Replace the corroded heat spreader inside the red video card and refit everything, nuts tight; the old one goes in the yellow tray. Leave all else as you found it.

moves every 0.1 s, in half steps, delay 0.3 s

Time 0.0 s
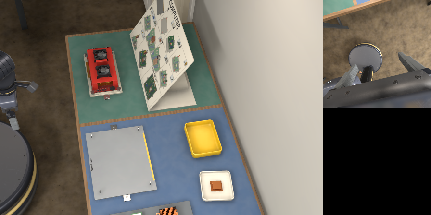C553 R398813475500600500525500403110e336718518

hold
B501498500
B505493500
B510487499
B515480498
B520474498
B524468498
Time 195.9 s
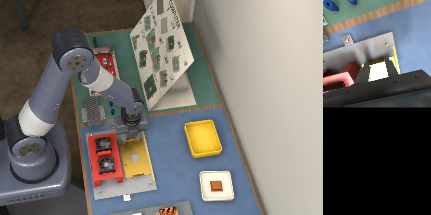C553 R494858481500600500598500521039e455726466

hold
hold
hold
hold
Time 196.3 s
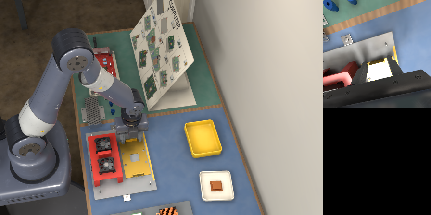C553 R494858481500600500598500521052e455726466

hold
R498500499
hold
R500500500
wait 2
R498490499
R498476499
R498456499
R496444505500500500490
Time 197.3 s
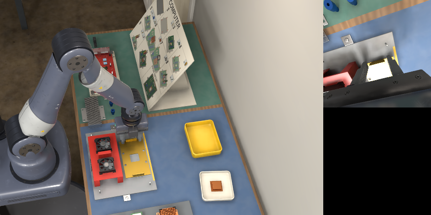C553 R494858481500600500598500521052e455726466

R484458537
R471480569
R464494588
R462498593
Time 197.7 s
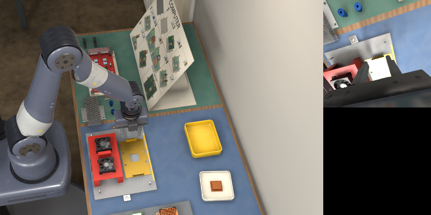C553 R494849482500600500598500521047e448722464

R460498595
R460500595
R460500593
R462500593
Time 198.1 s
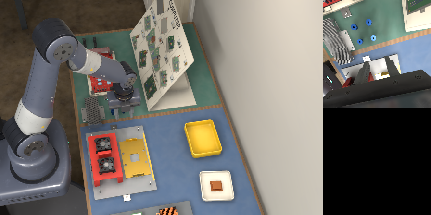C553 R486847502500600500598500521042e443722470

R463500591
R463500591
R460498593
R461498591
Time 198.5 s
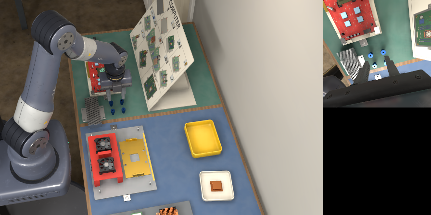C553 R477846524500600500598500521042e441724480

R463498591
R463500589
R465508584
R470516571
